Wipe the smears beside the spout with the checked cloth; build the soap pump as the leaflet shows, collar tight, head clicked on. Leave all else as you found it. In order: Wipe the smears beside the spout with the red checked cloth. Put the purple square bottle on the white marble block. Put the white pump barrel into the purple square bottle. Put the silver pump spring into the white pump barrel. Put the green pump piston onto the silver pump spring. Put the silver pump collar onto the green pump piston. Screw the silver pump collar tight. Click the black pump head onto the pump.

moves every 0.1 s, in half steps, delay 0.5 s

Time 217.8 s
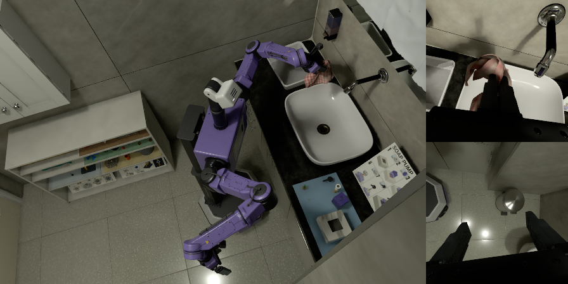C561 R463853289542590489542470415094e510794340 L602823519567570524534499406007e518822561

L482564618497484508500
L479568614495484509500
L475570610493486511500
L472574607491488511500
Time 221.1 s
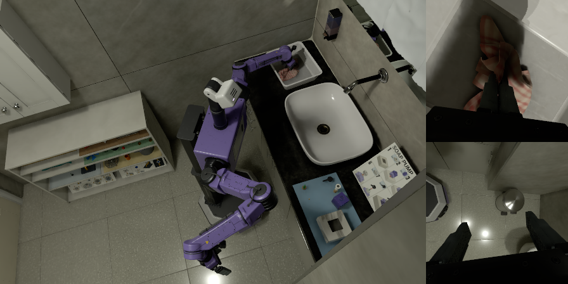C561 R463853289542590489542470415094e510794340 L581925612526594522564500423007e494858559

hold
hold
hold
L500480500
L498450498
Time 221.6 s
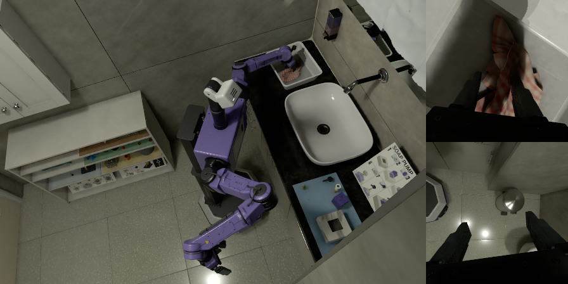C561 R463853289542590489542470415094e510794340 L581925612526594522564500423053e494858559

L497420494e481484509
L492404489e477486507
L489390481e473488506
L484380474e471486506
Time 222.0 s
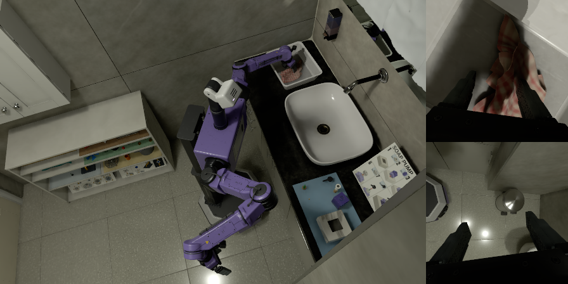C561 R463853289542590489542470415094e510794340 L581925612526594522564500423070e495858559

L480374468e473484506
L477372467e476482505
L482400472e489484506
L490442483
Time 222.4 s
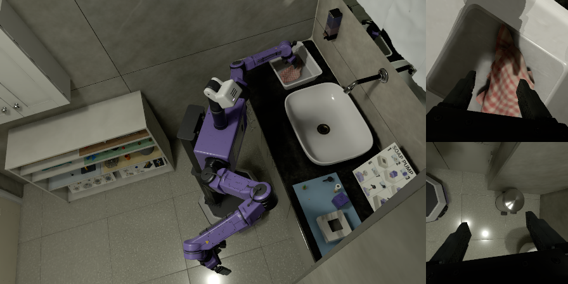C561 R463853289542590489542469415094e510794340 L580912611527594522564500423070e492856560

hold
L500496500
hold
hold
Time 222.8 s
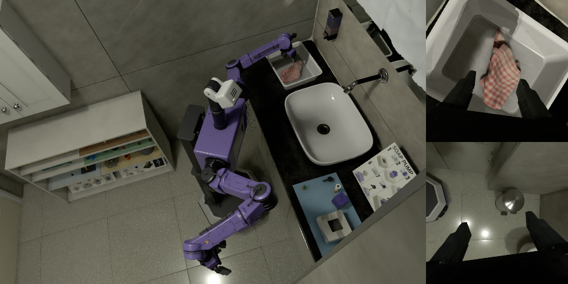C561 R463852289542590489542469415094e510794341 L577891606527594522564500423070e486854561

L513498460502498484500
L526496420506498469503
L533496387509496458500e441556466
L536494374509496458500e447556463
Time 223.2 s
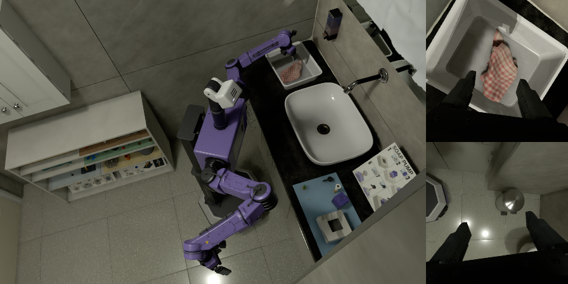C561 R463852289542590489542470415094e510794340 L576886604526594522564500423070e486852562

L535492368509494462500e454532474
L535492368512492466500e466504488
L533492368513490474500e486494500
L531492369513488478500e509494505
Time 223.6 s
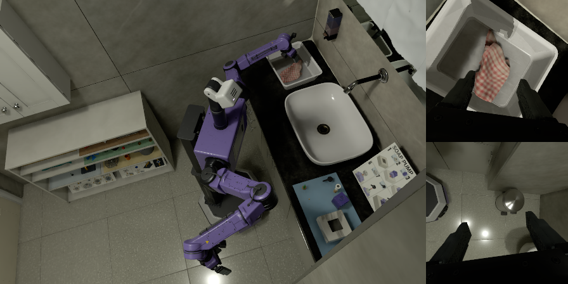C561 R463852289542590489542469415094e510794341 L579886594538589525564494424073e480857559

L529490369512486484500e538492513
L527490369513484488503e565484521
L525488370511482494500e597472529
L523488372512480496500e629452529
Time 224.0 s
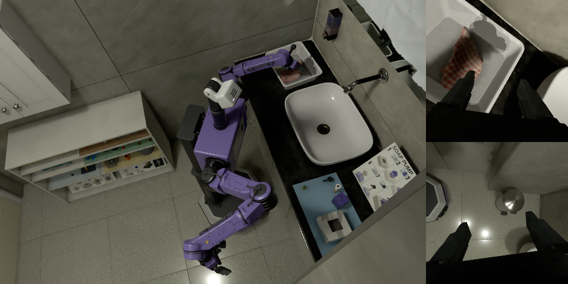C561 R463853289542590489542469415094e510794341 L584885575553579532566486426073e474861556

L522488378510478501500e651424528
L518488382508478503500e674378517
L515488401507478505500
L510488426507478505500
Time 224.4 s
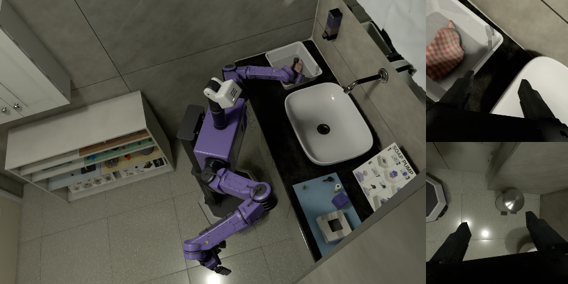C561 R463853289542590489542470415094e510794340 L589883552557571543570485430076e479859558

L506488441505478507500e636298443
L504490441503480508503
L507492420499478510500
L511490400500474514500
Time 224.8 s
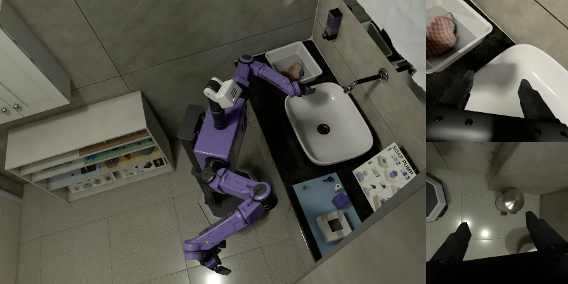C561 R463853289542590489542469415094e510794340 L593881529550568554579490440076e511840562

L509490404500476512500
L505494433499484508500
hold
hold
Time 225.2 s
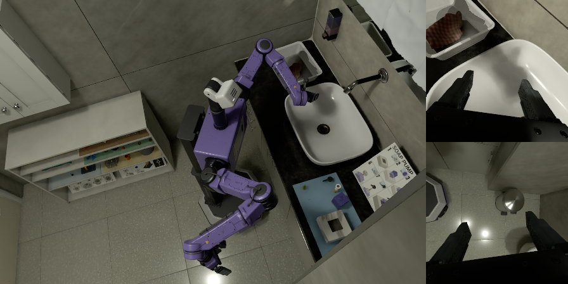C561 R463853289542590489542469415094e510794341 L594879518540567562586495450079e533809550

L499500504
hold
hold
hold
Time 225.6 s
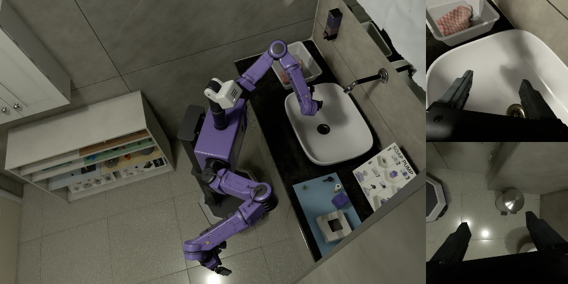C561 R463853288542590489542470415094e510794341 L595878506530569567591500460079e544798534

L502500498
L502500498
hold
hold
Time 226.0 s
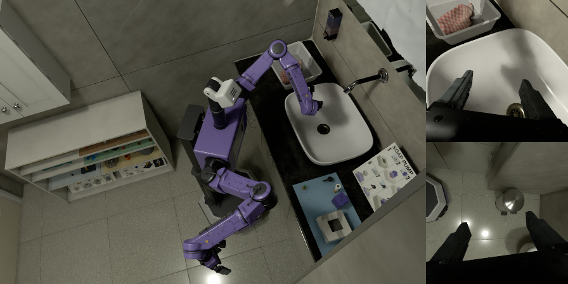C561 R463852289542590488542469415094e510794340 L595878506529569566592500460079e544798533

hold
B499500499
B496500491
B490500478
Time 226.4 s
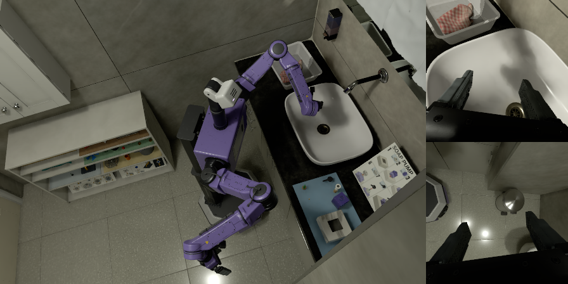C561 R463853289542590489542470415094e510794340 L595878506529569566592500460079e545798533

L498498500 B483501462
R492500499 L496496497 B477501449
R490500499 B473502439
R492500499 B469502432
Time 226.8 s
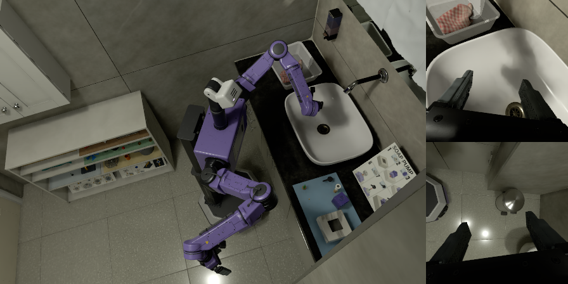C561 R463853289542590489542470415094e510794340 L596878505529569566591500460079e545798533

L500500500 B467502427
R498498502 B466502427
B467502428
B469502433
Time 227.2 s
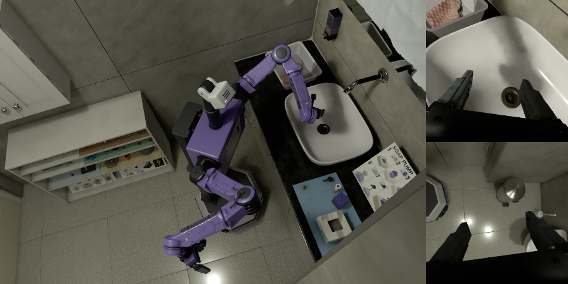C561 R432853293540590483529470409094e486794337 L595878487539569561585500447079e549798522

B473502441
B479501453
R506500499 B485501468
L506502501 B491501482
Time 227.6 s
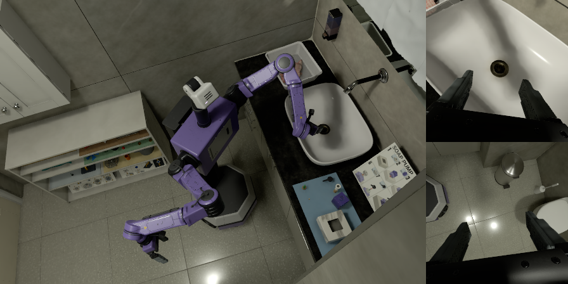C561 R392853305536590475512470405094e458794337 L590878465549569553573500432079e551798509

Le503510508 B499500492
R506500497 L504502503 B512500492
B526500484
B539499474
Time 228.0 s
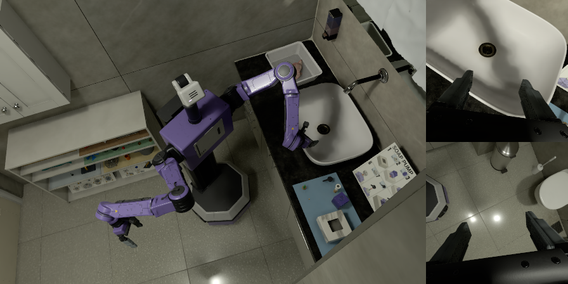C561 R359853322531590469495469405094e426794344 L581878446558569543560499420079e551798494

L505504489 B549499465
R501502494 B557498461
L499500494 B562498458
B563498458
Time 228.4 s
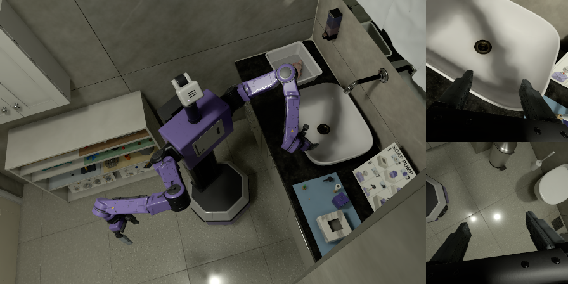C561 R358852323531590468493469405094e425794343 L583878442559569541558499419079e553799492

B560498460
B554498464
B545499470
R496500503 B533499479
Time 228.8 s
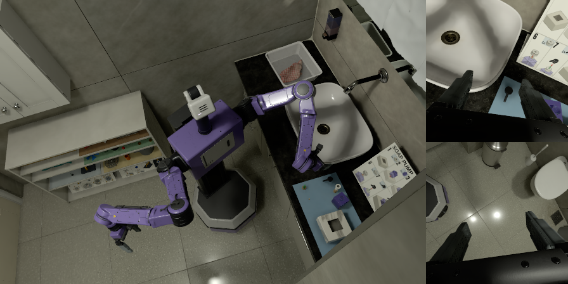C561 R360852313527590466483469406094e428794329 L595878409563569536550500413079e568799466

B520499487
R499498506 L497496510
hold
hold
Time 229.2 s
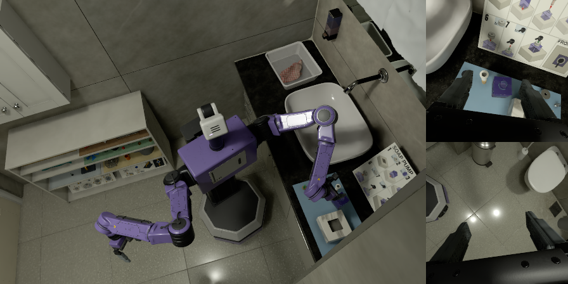C561 R360853303523590463473470409094e429794311 L605879371566569529540500408079e585799430

hold
hold
hold
hold
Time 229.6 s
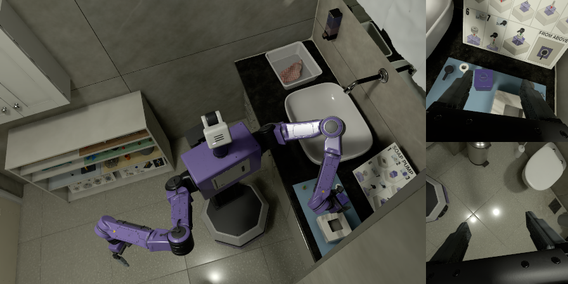C561 R359853300522590463470470410094e429794304 L606878360567569526537500407079e590799416

hold
hold
hold
hold
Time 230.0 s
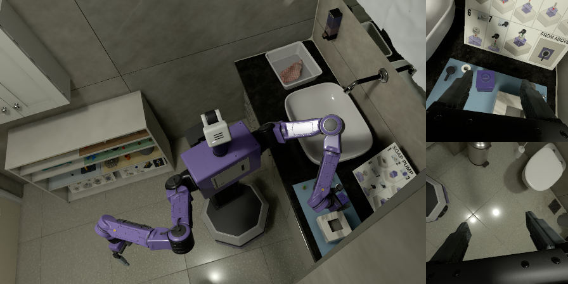C561 R360853300522590462470470410094e429794304 L606878361567569526537500407079e590799417

L503516506500496500500 B500500500
L508536515500492502500
L514562526499486504500
L518580532499484504500e514538496
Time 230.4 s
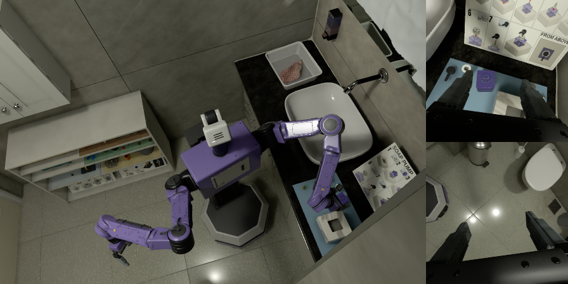C561 R360853300522590462470469410094e429794304 L606878361567569526537500407079e590799417

L519586534499482504500e513540494
L516580530499484504500e511538492
L511554521e508526497
L504528512
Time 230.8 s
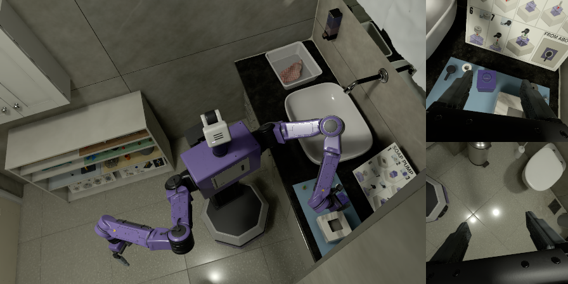C561 R360853300522590462470470410094e429794304 L607882362566570528540500408079e590800416

L501508504
hold
hold
hold
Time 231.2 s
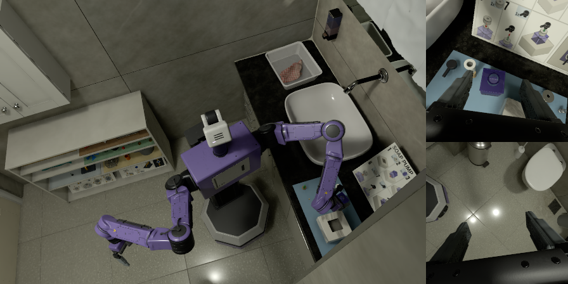C561 R360853300522590462470470410094e429794304 L610896368561571535549501413079e592807414

hold
hold
L500500502
hold
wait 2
